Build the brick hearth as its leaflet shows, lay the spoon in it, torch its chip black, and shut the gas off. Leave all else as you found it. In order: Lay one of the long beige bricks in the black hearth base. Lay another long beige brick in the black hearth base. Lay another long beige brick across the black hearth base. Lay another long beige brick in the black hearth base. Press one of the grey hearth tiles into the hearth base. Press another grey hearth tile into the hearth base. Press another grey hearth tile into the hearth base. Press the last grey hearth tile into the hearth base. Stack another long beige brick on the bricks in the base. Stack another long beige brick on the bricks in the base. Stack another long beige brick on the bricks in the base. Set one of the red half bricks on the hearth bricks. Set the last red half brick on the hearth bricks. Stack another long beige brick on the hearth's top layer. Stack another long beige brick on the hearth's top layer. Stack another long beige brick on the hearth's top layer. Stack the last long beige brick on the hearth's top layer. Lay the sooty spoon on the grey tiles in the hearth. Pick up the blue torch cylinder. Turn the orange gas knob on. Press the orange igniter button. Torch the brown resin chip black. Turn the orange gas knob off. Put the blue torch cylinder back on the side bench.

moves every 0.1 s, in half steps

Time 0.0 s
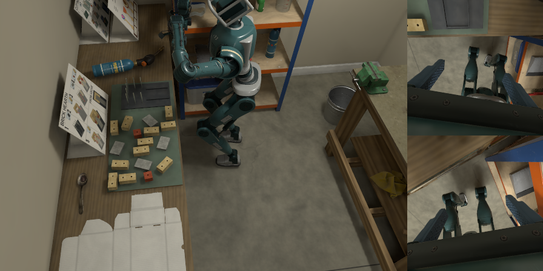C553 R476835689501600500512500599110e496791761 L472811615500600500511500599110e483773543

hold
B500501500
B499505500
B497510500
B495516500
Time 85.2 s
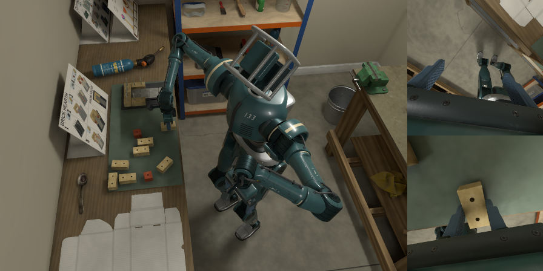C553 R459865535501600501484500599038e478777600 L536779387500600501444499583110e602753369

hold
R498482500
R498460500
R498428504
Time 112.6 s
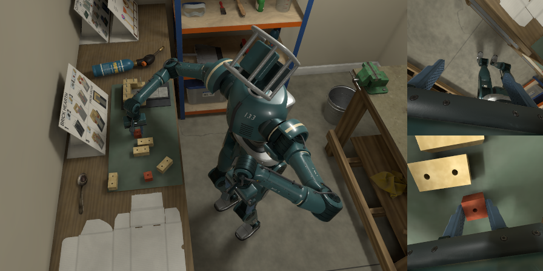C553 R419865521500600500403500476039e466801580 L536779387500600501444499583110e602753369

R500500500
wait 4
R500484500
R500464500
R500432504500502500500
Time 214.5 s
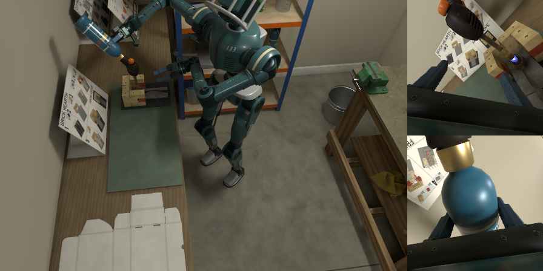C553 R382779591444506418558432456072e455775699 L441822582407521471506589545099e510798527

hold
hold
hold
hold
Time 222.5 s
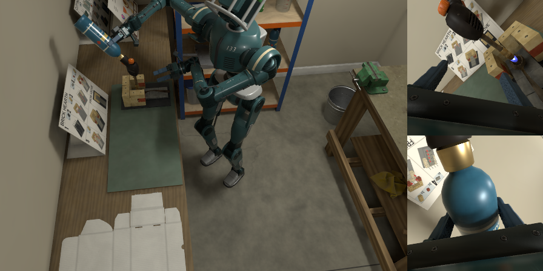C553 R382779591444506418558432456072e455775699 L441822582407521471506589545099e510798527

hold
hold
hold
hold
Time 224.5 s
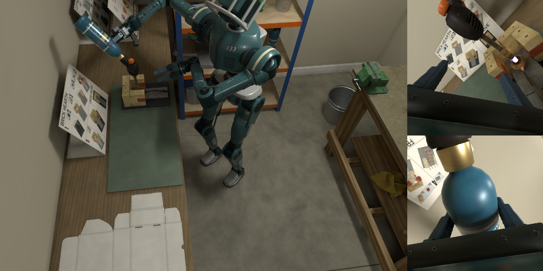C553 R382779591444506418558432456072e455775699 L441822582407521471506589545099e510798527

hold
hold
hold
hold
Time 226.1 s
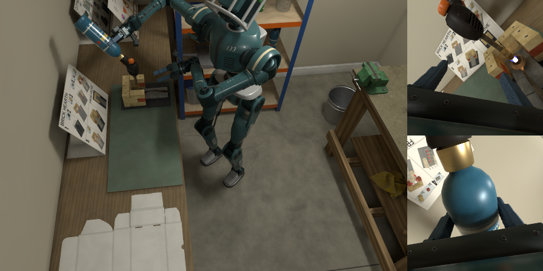C553 R382779591444506418558432455072e455775699 L441822582407521471506589545099e510798527

hold
hold
hold
hold
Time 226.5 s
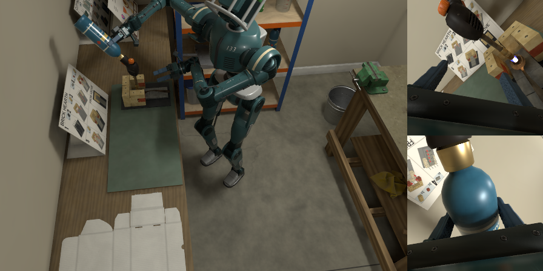C553 R382779591444506418558432456072e455775699 L441822582407521471506589545099e510798527

hold
hold
hold
hold
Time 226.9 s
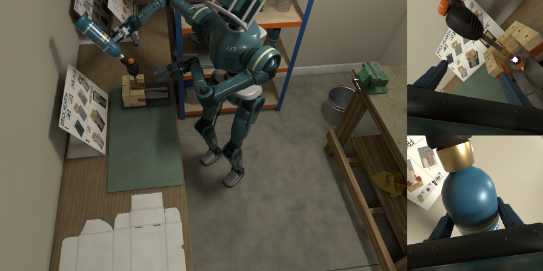C553 R382779591444506418558432456072e455775699 L441822582407521471506589545099e510798527

hold
hold
hold
hold
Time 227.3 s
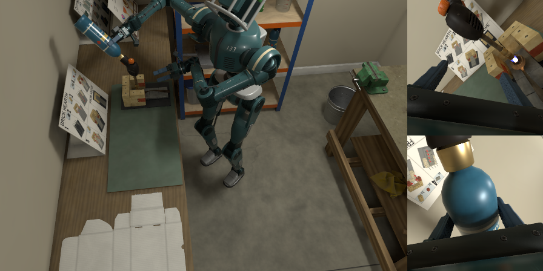C553 R382779591444506418558432455072e455775699 L441822582407521471506589545099e510798527

hold
hold
hold
hold
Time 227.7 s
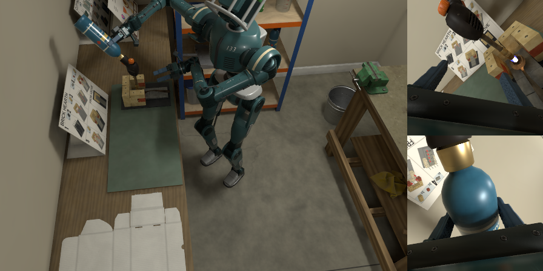C553 R382779591444506418558432456072e455775699 L441822582407521471506589545099e510798527

hold
hold
hold
hold
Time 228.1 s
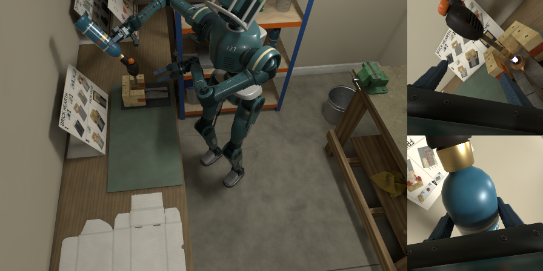C553 R382779591444506418558432456072e455775699 L441822582407521471506589545099e510798527

hold
hold
hold
hold
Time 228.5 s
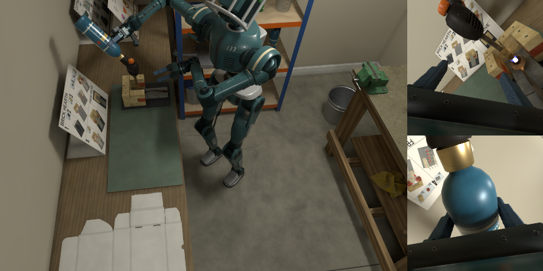C553 R382779591444506418558432455072e455775699 L441822582407521471506589545099e510798527

hold
hold
hold
hold
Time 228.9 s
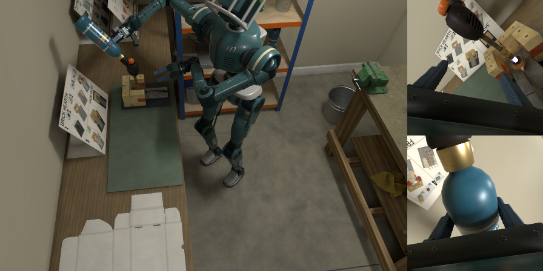C553 R382779591444506418558432456072e455775699 L441822582407521471506589545099e510798527

hold
hold
hold
hold
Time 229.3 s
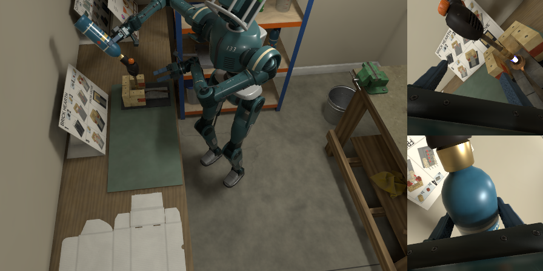C553 R382779591444506418558432456072e455775699 L441822582407521471506589545099e510798527

hold
hold
hold
hold
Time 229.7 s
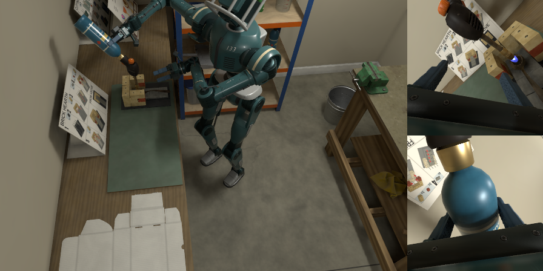C553 R382779591444506418558432455072e455775699 L441822582407521471506589545099e510798527

hold
hold
hold
hold
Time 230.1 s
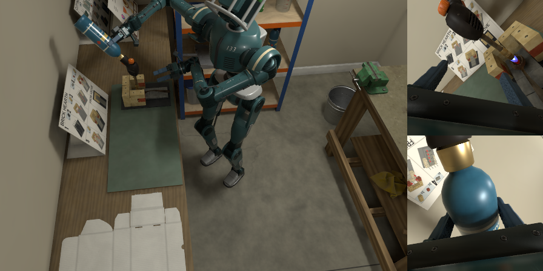C553 R382779591444506418558432456072e455775699 L441822582407521471506589545099e510798527

hold
hold
hold
R504482500 L507484491504498500500
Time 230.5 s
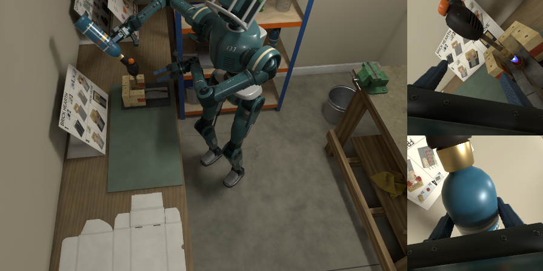C553 R382779591444506418558432455072e455775699 L441822582407521471506589545099e510798527

R502468500 L514468481508498499500
R502448500 L521452470514496499500
R502430498e498470498 L524440460518496500500e510494479
R503410492498500504500e495478493 L527430452520494498497e517478451
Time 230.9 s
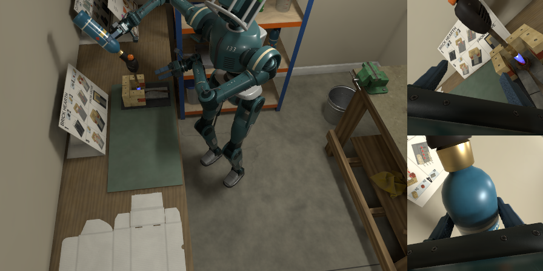C553 R382772591444507418557431455072e455769699 L445813577408524471505584553099e512796521

R506390482493500505500e483494486 L529422446522494498497
R511386465489500505500 L528414440524492498497
R521398444486502505500 L524414436526492498500
R529420424484502504500 L518412433526492498493
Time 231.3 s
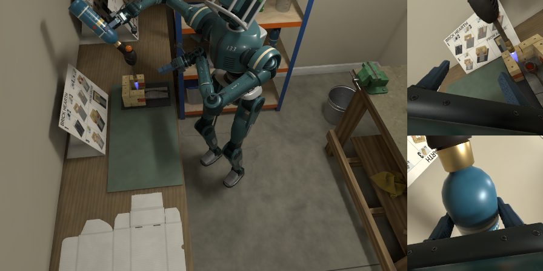C553 R384752583443502418558430459072e449770694 L450795565409531471504573568093e517792509

R538442411479502506500 L512414431526492498500
R545464402480500504500 L511414431526492498491e526478460
R548480398478500504500 L507416430526492498500e523476466
R548490396478502504500 L501416430526492498488e523478466
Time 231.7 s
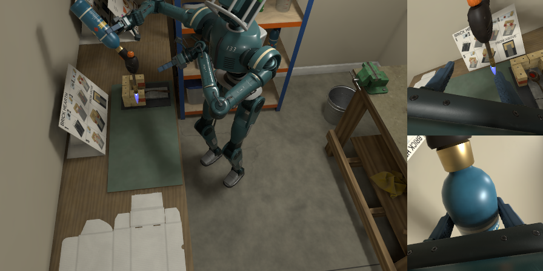C553 R392744563442488420559426468072e435776678 L453777550411538473501559581077e522787501

R550498398477502506500 L497420425528492499500
R547500404477500506500 L493422425528492501484
R544502414480500504500 L489424427526492500500
R535502431484500502500 L488432435522492498490
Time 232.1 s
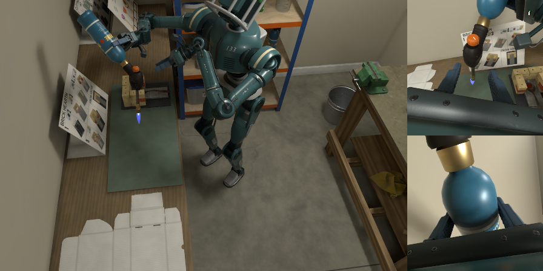C553 R402745543440473424561423480072e427788654 L451761535413544477496541591052e526783496

R525498452490500503500 L490450453516494500500
R514496475494500501500 L494470473510496501500
R507494493 L499486490
hold
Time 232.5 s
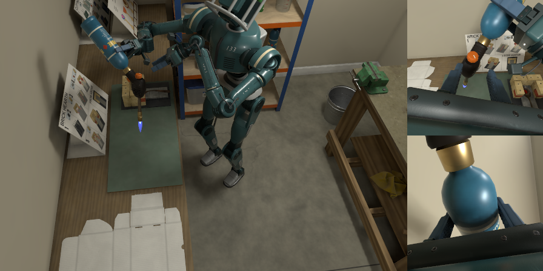C553 R405745536440469426561422483072e427793645 L450753528414546478494533594046e527780495

R502494500500500502500 L502500500500500500500
hold
hold
L490502497500502500500
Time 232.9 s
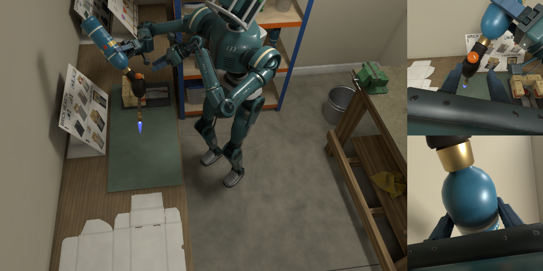C553 R405745536440469426561423483072e426792645 L450753528414546478494533594046e527780495

L477508490
L457516484500504500500
L444522481502506500500
L443524483
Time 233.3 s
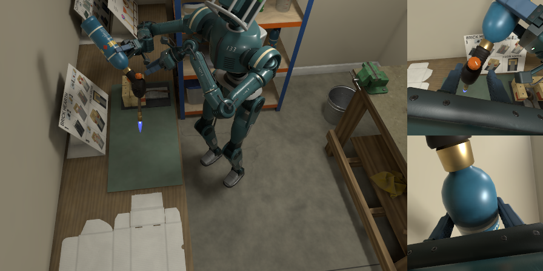C553 R405745536440469426561423483072e426792645 L443756525414547481496533594046e526782496

L453522488
L466518495
L478512498
L490504499
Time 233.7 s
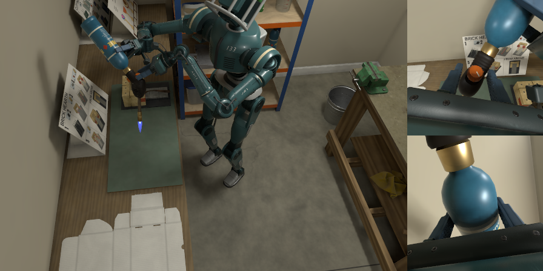C553 R405745536440469426561423483072e426792645 L433760522413547482497532595046e525784498

hold
hold
L504498502500500502495
hold
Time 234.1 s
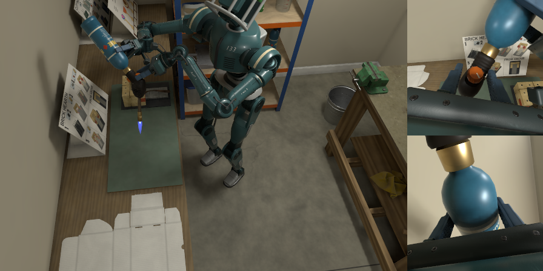C553 R405745536440469426561423483072e426792645 L433761522413546482497532595046e525784498

hold
L502498500500500500495
hold
L502498500498500500495
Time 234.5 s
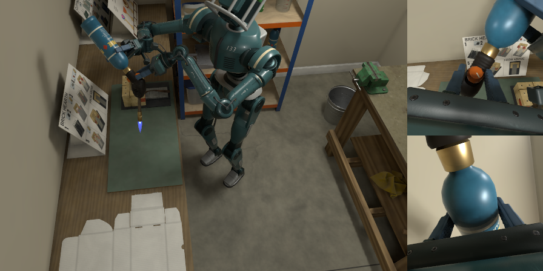C553 R405745536440469426561423483072e426792645 L433761522413546482497532595036e525785498

hold
L502500500500500500495
hold
L502498500500500500495
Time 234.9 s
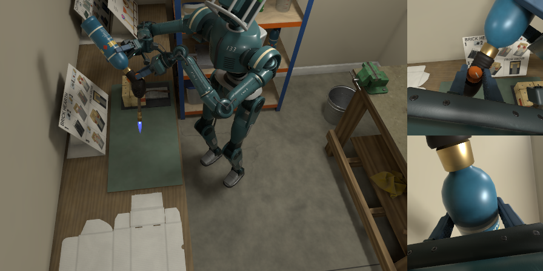C553 R405745536440469426561423483072e426792645 L433761522413546482497532595028e525785498

L502498500
hold
L502500500500502498500
L502500500500512496500
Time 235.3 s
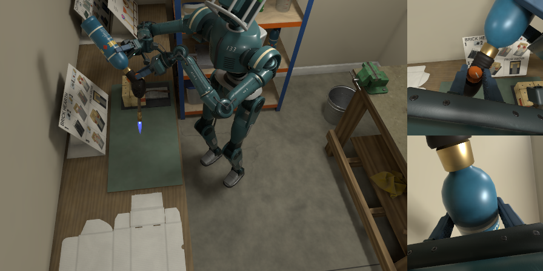C553 R405745536440469426561423483072e426792645 L432761522413546482498532595028e525784498

L502500500499524492500
L502500500499530490500
L502498500499532488500
L502498500499532488500
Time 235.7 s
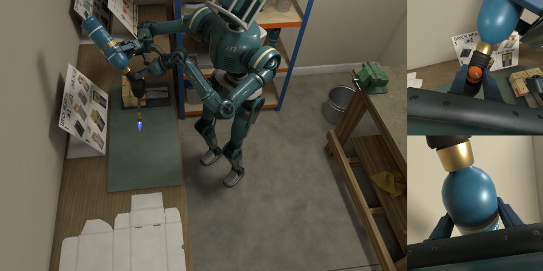C553 R405746536440469426561423482072e426792645 L432761522414551497516533593028e526783496

L502498500499532490500
L502500500499532490500
L502500500499532490500
L502500500499532488500
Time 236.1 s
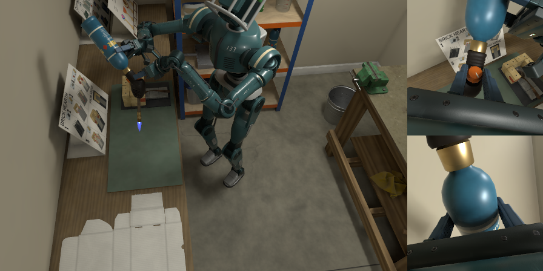C553 R405746535440470426561423482072e426792645 L432761522421559518544532584028e526781496

L502500500499530488500
L502500500499530488500
L502500500499530488500
L502502500499532488500
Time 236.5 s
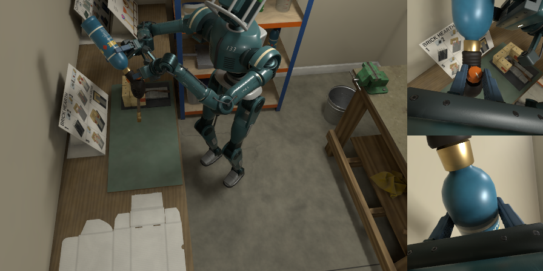C553 R405746535440470426561423482072e426792645 L433761523433565535564528571028e524776498

L502502500499532488500
L502502500499530488500
L502502500499530488500
L502502500499530486500
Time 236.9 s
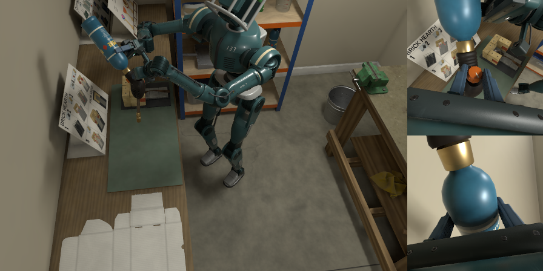C553 R405746535440470426561423482072e426792645 L433761523448570548581523553028e520769502

L502502500499528488500
L502502502499518492500
R504490502 L504500502
hold
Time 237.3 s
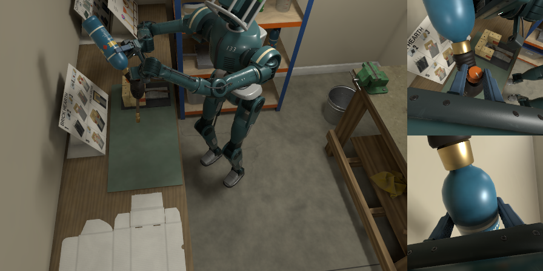C553 R405746536439470426561423481072e426792645 L432761522458573554589519542029e516762508

hold
L504502502502502498512
hold
hold
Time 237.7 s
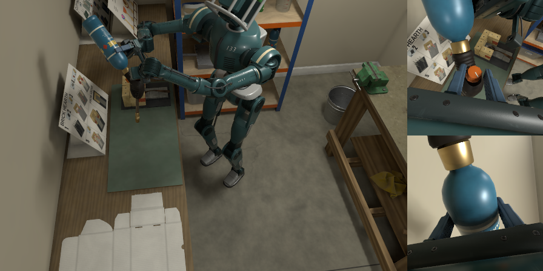C553 R405745536440469426562424482072e426792645 L433761523459573555589519542038e516762507

hold
L502498500
L507488493
L514474483
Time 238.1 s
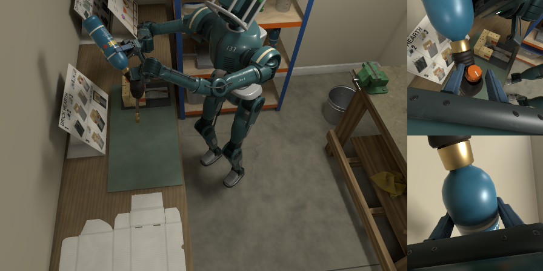C553 R405745536440469426562423483072e426792645 L433760522459573555589518541041e516761508

L525456468
R500496500500500500500 L536440457498500500500
R499502508502500498500 L553432449
R498510518506500497500 L567430450
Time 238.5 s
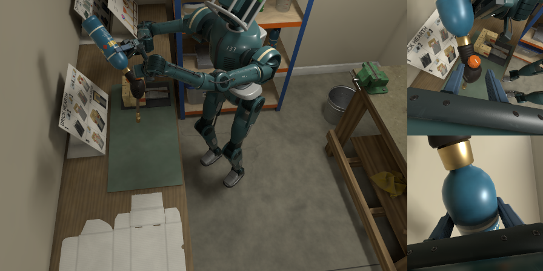C553 R405746536440470425561422483072e426792646 L440749514459573555589519541041e520752507

R495524534515500493500 L581438453
R490536547521498490500 L586448462e551496451
R484546561525498488500 L573466473e549500452
R484552569529498487500 L552478485e539498468
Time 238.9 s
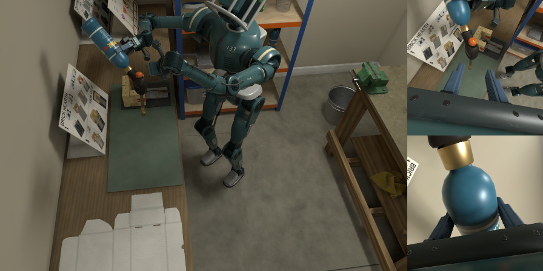C553 R403754545440486421555422472072e428786661 L457738505459573554589519542041e529749498

R483556575532498485500 L527490494
R483558575532500483500
R483558575532500485500
R485558575534498485500
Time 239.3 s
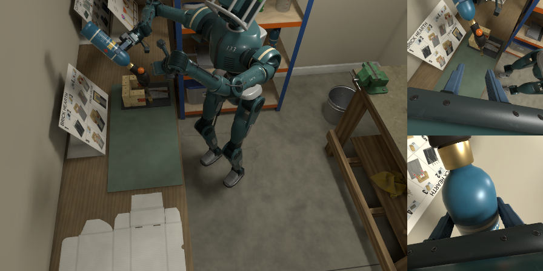C553 R399768561442513420547425454072e436777679 L460737504459574554589519541041e532749495

R483558577534498485500
R483558579532500485500
R483558579532500485500
R485558579532498483500
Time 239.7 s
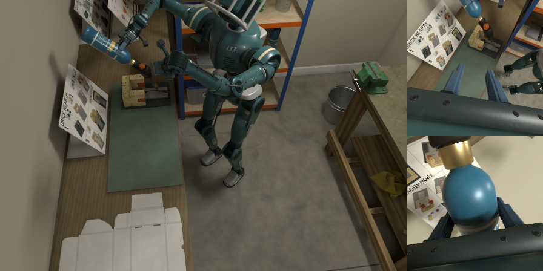C553 R396779576446536424541432439072e446771691 L460737504460574554589519541041e531749496

R485558579532498483500
R485558579534500485500
R485558579534500485500
R486556581534498485500
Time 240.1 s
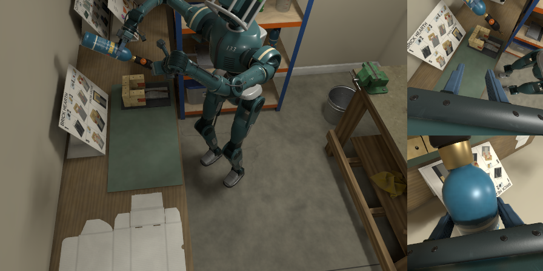C553 R392794594455563437535447423072e452768696 L460737504460574554589519541041e531749496

R486556583534498485500
R486554583532500485500
R486554581532500485500
R488554581534500483500
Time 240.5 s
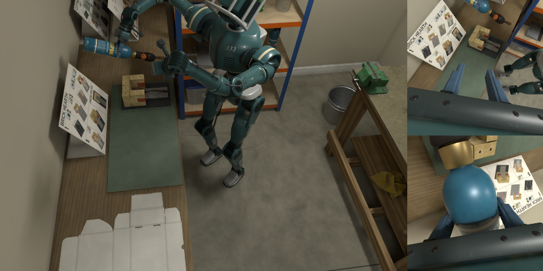C553 R389806609463579451532461414072e454766698 L460737505460574554589519541041e531749496

R488552581534498483500
R486552583534498485500
R486552583534498485500
R488556583534500485500
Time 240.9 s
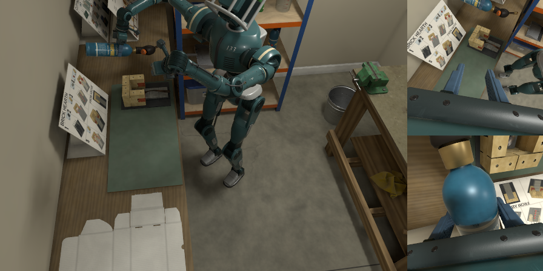C553 R386820629476594474530482406072e453767697 L460737505460574554589519541041e531749496

R489564577531500487500
R489574569525498488500
R493584556519498492500
R494590542513500495500
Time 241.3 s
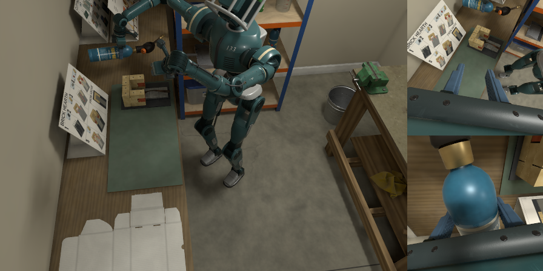C553 R383837643485598492531497405072e450769695 L460737505460574554589519541041e531749496

R495592530
R494588520
R493578511502500498500
R491562505
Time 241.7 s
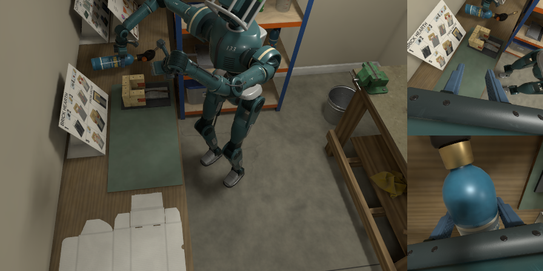C553 R382857648486599495531499405072e447773692 L460737505460574554589519541041e531749496

R492542501
R496526500
R500512498
R502506500
